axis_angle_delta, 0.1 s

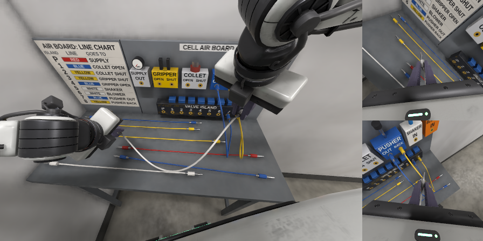R 353 -236 248, 28 -36 -89, -86 -51 -7, 13. L 468 142 130, 65 -3 -76, 47 -77 43, 14. Base. Head -13 47. Camera 147 -18 484, 66 -16 -73, -23 -97 0

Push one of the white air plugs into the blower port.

right position: 1.4 -2.4 1.1; rotation: -0.09 -0.07 0.99 7.8; gripper: 0.0
left position: 0.6 -4.6 -0.3; rotation: -0.54 -0.29 -0.79 9.4; gripper: 0.0
base: 0.0 0.0 0.0
